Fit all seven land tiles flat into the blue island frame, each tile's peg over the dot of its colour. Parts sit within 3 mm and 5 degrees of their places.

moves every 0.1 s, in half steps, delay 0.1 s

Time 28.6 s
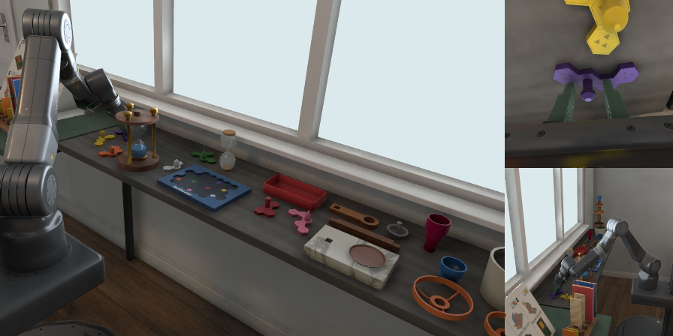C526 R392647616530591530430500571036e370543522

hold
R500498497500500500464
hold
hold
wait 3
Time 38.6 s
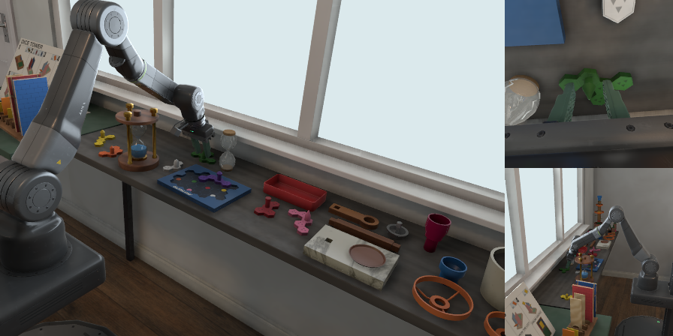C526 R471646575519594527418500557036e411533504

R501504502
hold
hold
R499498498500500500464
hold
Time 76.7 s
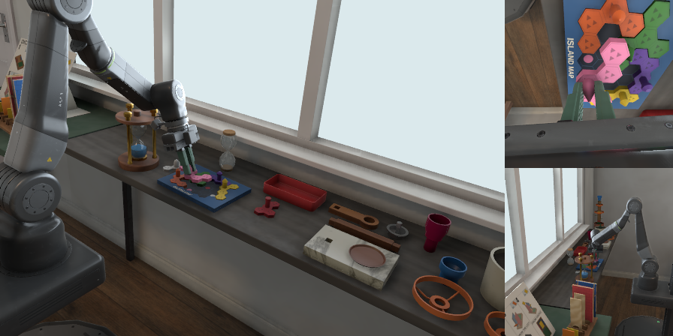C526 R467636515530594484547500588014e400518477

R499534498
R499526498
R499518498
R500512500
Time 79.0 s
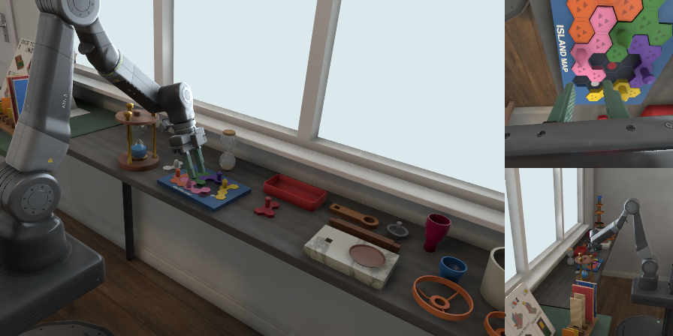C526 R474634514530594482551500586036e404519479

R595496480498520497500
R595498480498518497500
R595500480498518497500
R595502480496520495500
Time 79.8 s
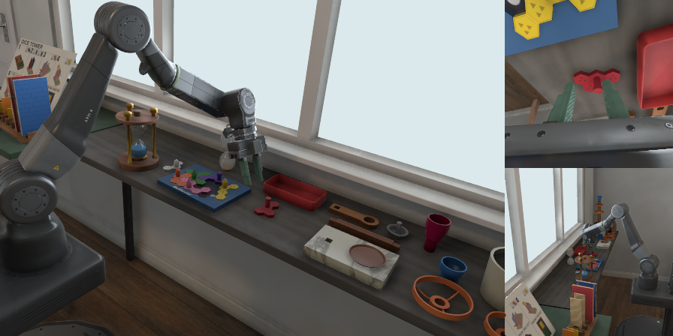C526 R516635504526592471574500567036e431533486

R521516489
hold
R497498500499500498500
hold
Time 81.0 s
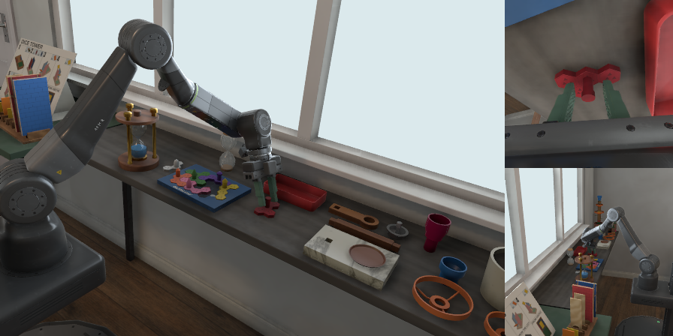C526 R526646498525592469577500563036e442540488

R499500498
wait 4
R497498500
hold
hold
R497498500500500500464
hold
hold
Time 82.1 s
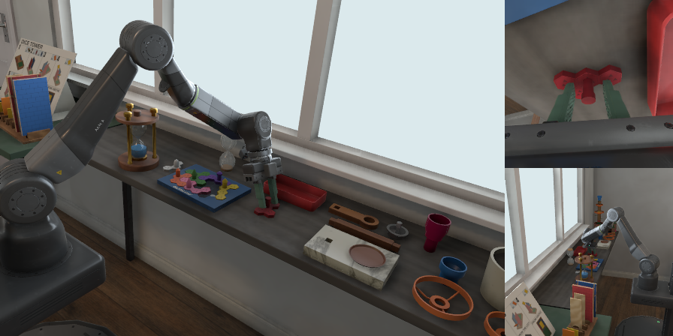C526 R526648498525592469577500563036e442540488

hold
hold
hold
hold
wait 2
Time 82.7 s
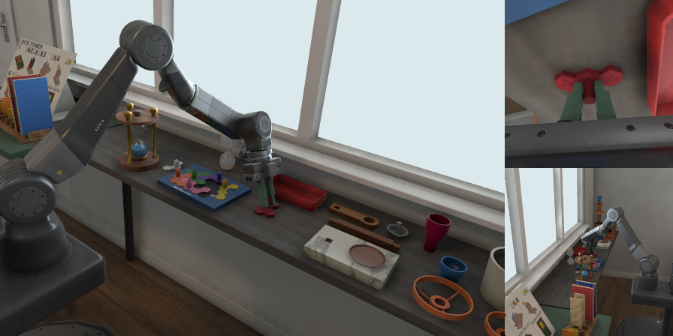C526 R526648498525592469577500563015e442540488

hold
R497468500502498499500
R494440502502494499500
R488436504500482500500
R485448509498470501500
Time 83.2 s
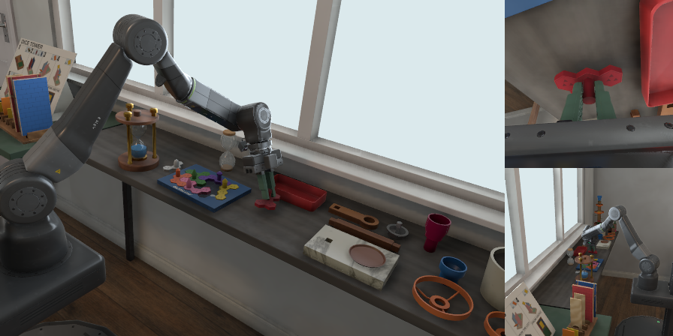C526 R525639498527592470575500567015e439537486

R481462512500464500500
R479474511500464500500
R480482510500464500500
R481486512500464500500
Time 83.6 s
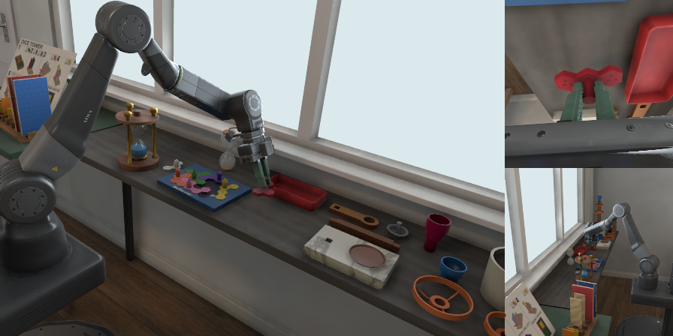C526 R521632501534592478554500584015e431531482

R480490513500464500500
R480490513500464500500
R479492511502464499500
R479494511502464499500
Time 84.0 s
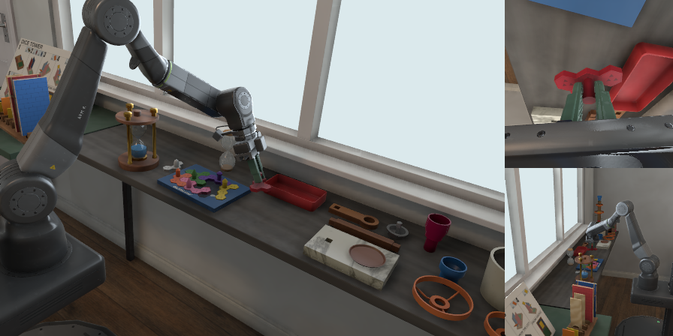C526 R518630504539592488528500596015e425527479

R479494511500464500500
R479496511500464500500
R479498511500464500500
R479498511500464500500
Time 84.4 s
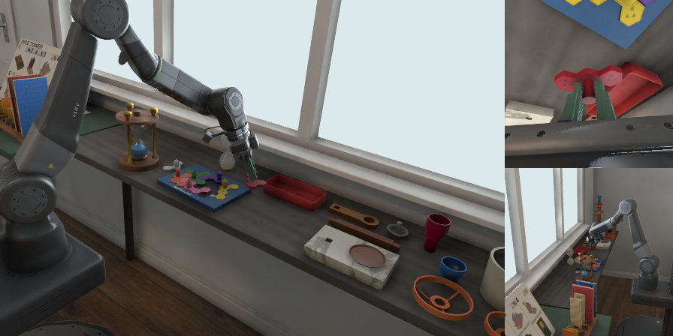C526 R514630506540591499504500600015e421524476

R479498511500464500500
R479496511500464500500
R479498511500464500500
R476498511500464500500
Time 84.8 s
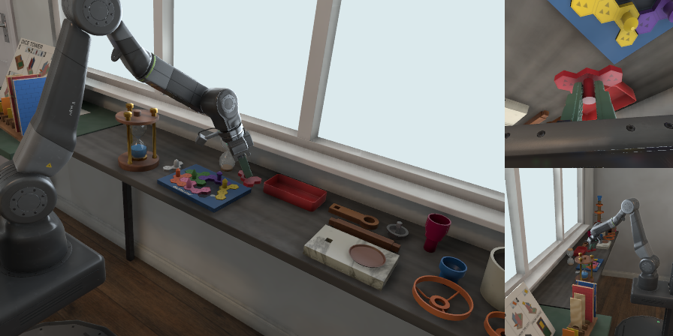C526 R509629509539591511472500596015e417522474

R476498511500464500500
R476498511500464500500
R477498513500464500500
R479498511500464500500
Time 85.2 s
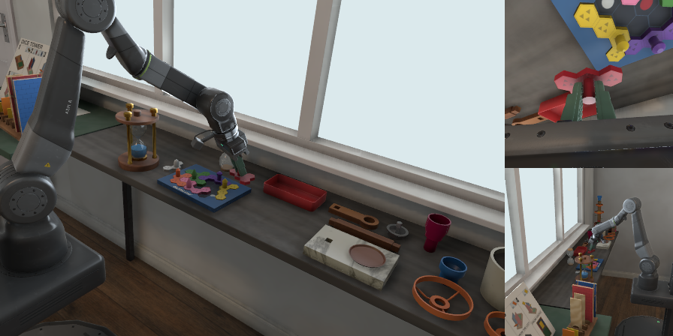C526 R504630512535591521447500585015e415520472

R477498510500462500500
R476498511500462500500
R476498511500464500500
R476500511500464500500
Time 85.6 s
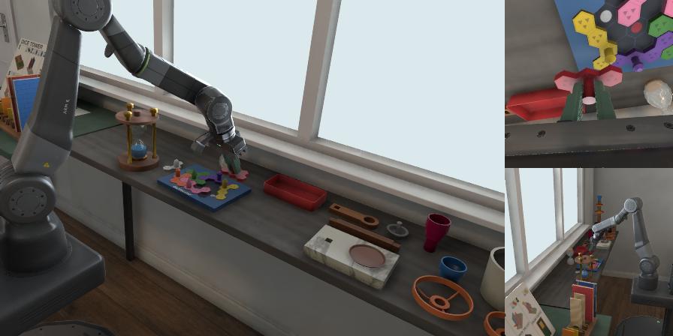C526 R499629515527591530425500566015e414520470

R475500510500464500500
R475500510500464500500
R475500510500462500500
R476500511500462500500
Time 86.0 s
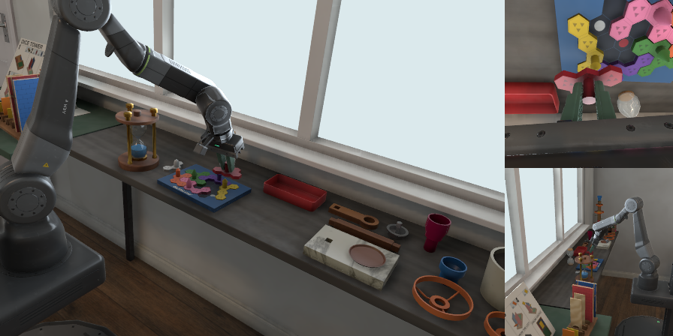C526 R494630517518591537410500543015e414519469

R477500510500464500500
R476500508500464500500
R473500508500464500500
R473500508500464500500
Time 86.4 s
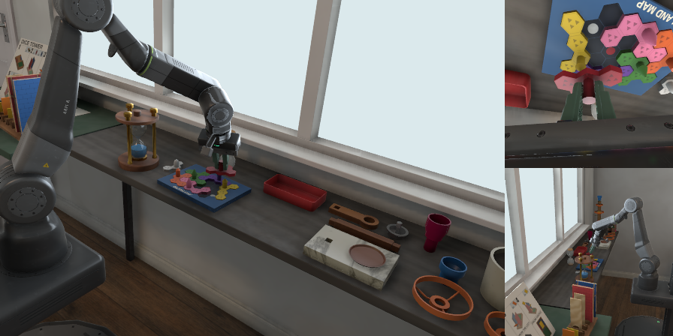C526 R488630519507591540401501516015e415520469

R476502508500464500500
R476502508500464500500
R473504508500464500500
R475506507500464500500
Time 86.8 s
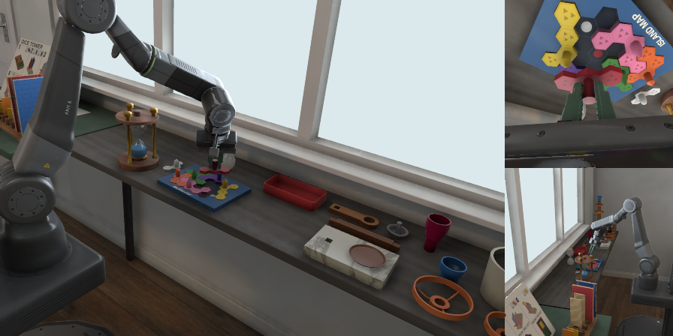C526 R483631521496591540401501488015e416520470

R479508506500470500500
R484510505500476500500
R490506503500486500500
hold
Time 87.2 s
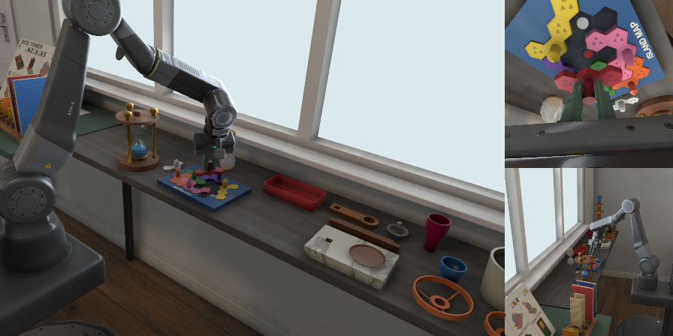C526 R479633523487591538406501467015e418522472

hold
R496514498
R496532498
R497536500
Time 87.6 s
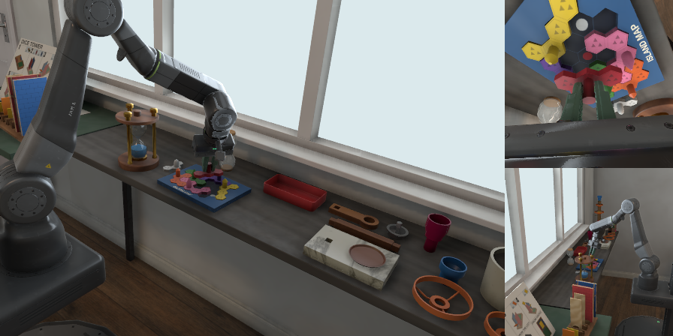C526 R479635522487591538406501466015e419522473

R498532501
R499524498
R499518498
R499512498
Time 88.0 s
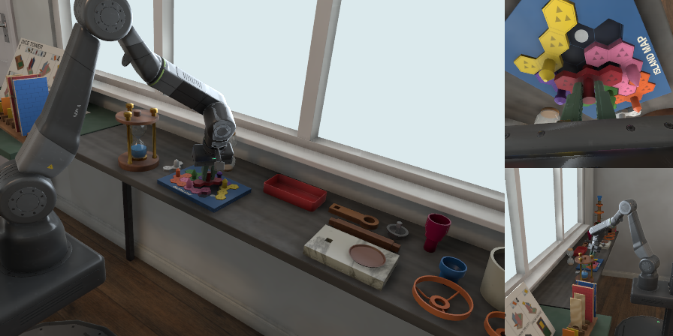C526 R479642523487591538406500467015e423524475

R497510500
R497510500
R498510501
R498506501
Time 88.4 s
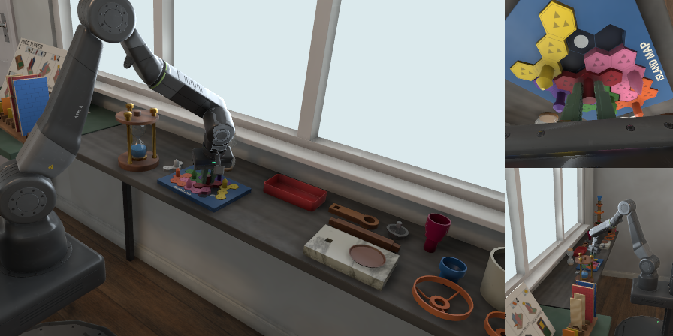C526 R479645523487591538406501467015e424525476

hold
hold
R497498500500500500521
hold
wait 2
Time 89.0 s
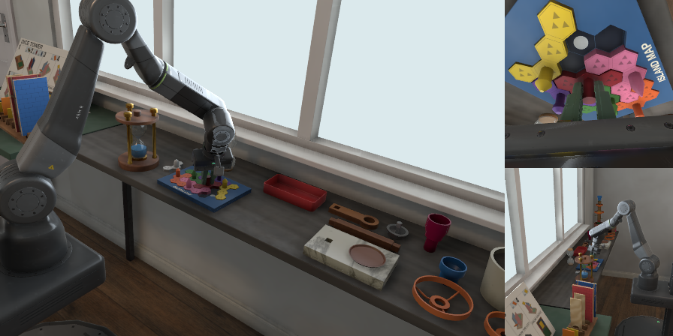C526 R479646523487591538406500467015e425526477

hold
hold
hold
hold
R497472500
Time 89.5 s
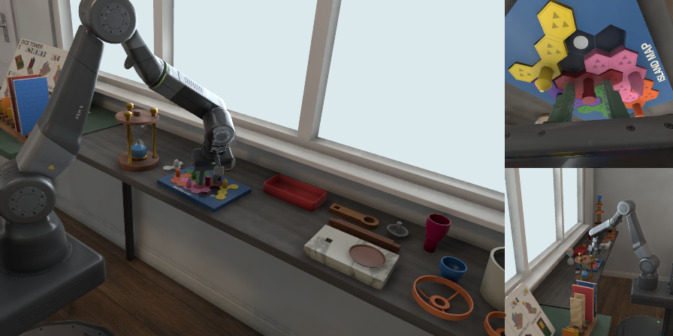C526 R479646523487591538406500467036e425526477

R492444506
R470438526499498498500
R445450547499496498500
R428470560498496501500
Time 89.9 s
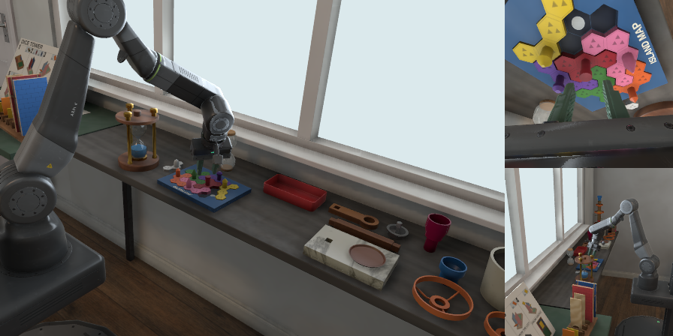C526 R476636525487592538406501466036e418522474

R423490567498496501500
R424504571497494500500
R427512569
R443524557500496500500
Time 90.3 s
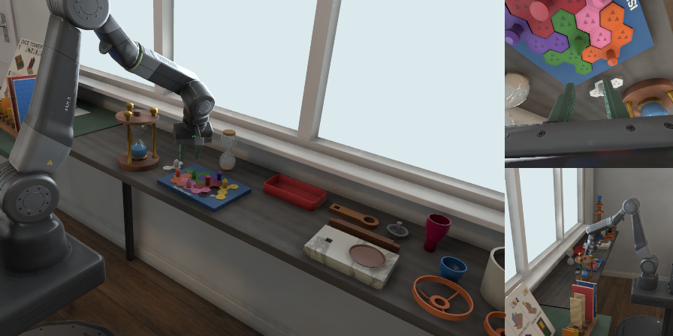C526 R460633540486592536407500463036e409520478

R462530542
R481520522
hold
R499498498
